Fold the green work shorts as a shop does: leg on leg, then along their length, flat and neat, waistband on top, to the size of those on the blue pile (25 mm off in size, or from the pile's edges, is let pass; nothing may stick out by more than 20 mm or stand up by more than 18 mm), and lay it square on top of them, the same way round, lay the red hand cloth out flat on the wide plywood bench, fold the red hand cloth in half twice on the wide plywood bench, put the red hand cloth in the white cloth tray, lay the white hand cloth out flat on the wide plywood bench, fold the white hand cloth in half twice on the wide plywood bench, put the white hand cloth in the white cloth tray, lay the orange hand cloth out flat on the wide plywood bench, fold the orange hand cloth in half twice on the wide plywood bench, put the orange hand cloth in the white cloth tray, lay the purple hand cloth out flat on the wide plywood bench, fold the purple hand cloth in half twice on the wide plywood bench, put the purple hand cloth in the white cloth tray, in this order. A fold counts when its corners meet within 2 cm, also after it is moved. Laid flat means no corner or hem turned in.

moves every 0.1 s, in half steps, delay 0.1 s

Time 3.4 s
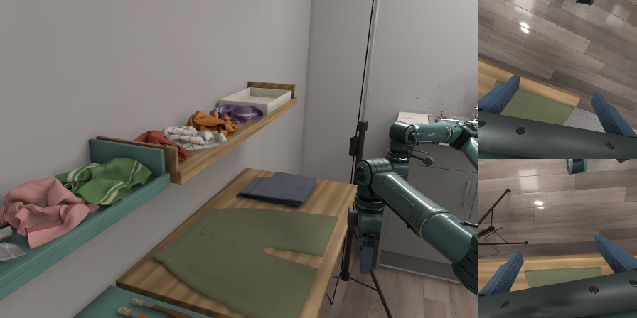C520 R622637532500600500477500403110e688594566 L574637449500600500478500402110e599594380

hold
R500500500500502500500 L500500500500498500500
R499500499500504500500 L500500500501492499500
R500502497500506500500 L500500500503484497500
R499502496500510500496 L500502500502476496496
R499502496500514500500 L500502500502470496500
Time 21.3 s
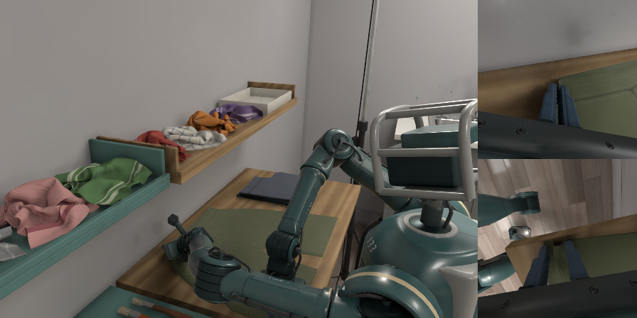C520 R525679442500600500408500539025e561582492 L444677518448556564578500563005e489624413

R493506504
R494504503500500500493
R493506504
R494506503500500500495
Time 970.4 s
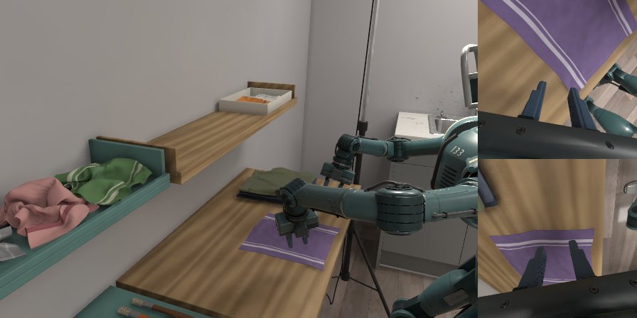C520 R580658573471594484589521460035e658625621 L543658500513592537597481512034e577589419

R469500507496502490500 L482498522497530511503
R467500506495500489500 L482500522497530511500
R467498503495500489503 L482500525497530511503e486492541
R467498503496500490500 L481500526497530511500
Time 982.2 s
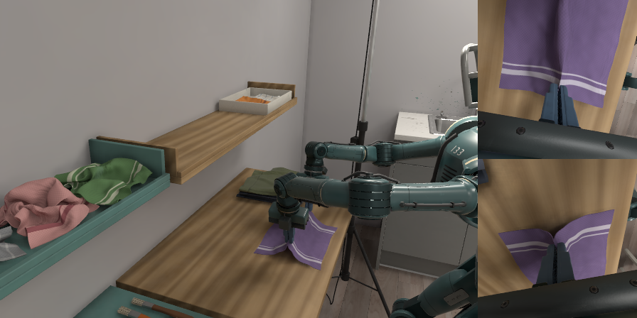C520 R564664569490597477591500459003e639625606 L540664515511596524591500459002e569592439

R526452487 L524452488
R532454487 L532454487
R537454484 L539454483499500499500
R543456482 L545456480e515472467
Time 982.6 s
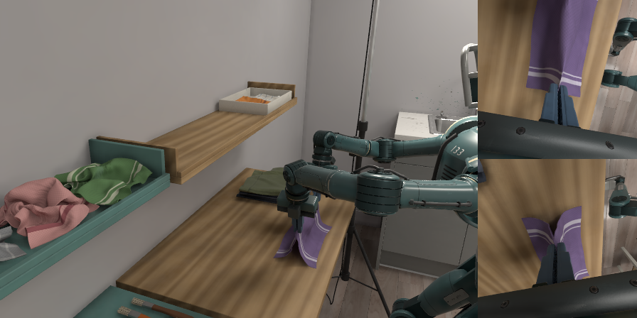C520 R571653566490597476591500459003e641622609 L547654512511596524591500459002e571587433

R547460478 L547460478e517474465
R549468476 L549470476
R547480478 L549480476
R552490476 L550488478
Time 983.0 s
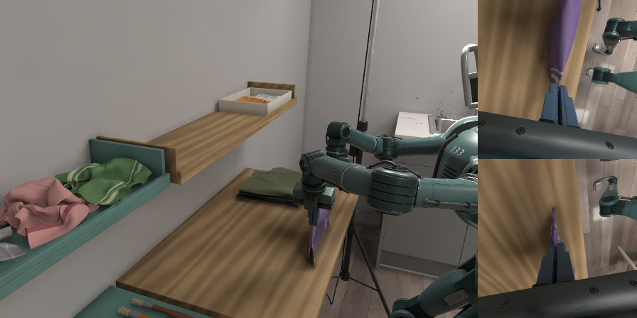C520 R581645561489597477591500459003e644621613 L557646507511597524591500459002e575582425

R555494476e518502513 L553494478
R555494476e518494516 L555496476
R552496476e516482520 L552498476
R543498479e512484516 L543498479
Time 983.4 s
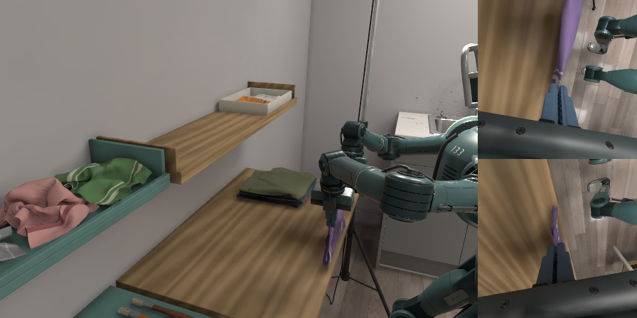C520 R593644556489597476591500459003e648621616 L569644502511597524591500459002e579581417

R534500484 L536500483
R526508490499500496500 L530508485499500496500
R517516492497498494500 L523518489497498494500
R513526493497496494500 L519526491497496494500
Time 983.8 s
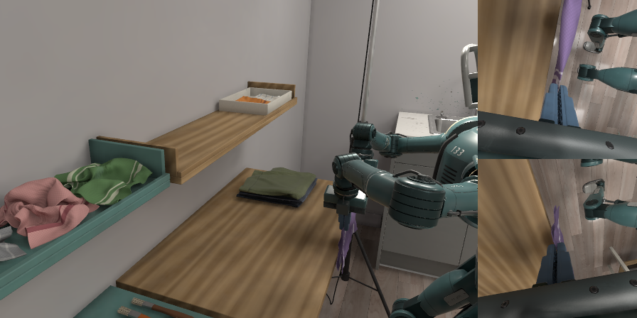C520 R600645553491597476591498459003e650620618 L577645498512596523591498459002e581582413

R510532496497496494500 L516530493497496494500
R504530499497496494500 L509530497497498494500
R499528501497496494500 L501528501497498494500e493504510
R490526504497496494500 L496526501497496494500e493502512
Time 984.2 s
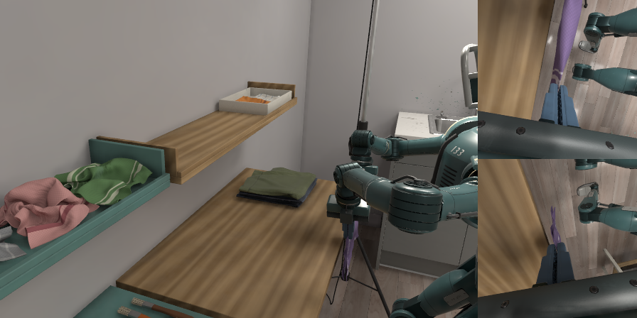C520 R602651552496596474592493462003e652623618 L579652497516596522592493462002e581584412

R486526505499496496500 L494524503499494496500e494504508
R481524506499496496500 L490524504499496496500
R478522509497496494500 L489524505497496494500
R477522511499496496500 L487522507499494496500
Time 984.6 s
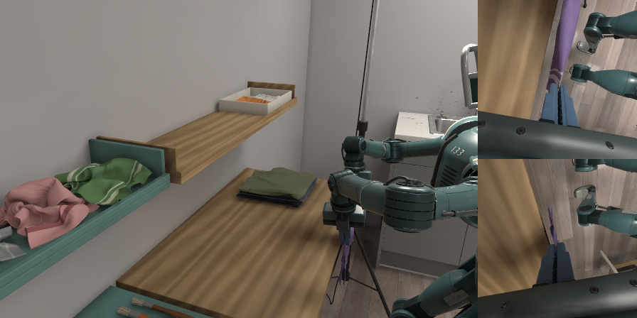C520 R598657553501596472593489465003e651625617 L578657498519596521593489465002e579585415

R477520511499494496500 L487520507499494496500
R474518510499494496500 L484518507499494496500
R470518512500494497500 L481516509500494497500
R466518513500494497500 L478516509500494497500
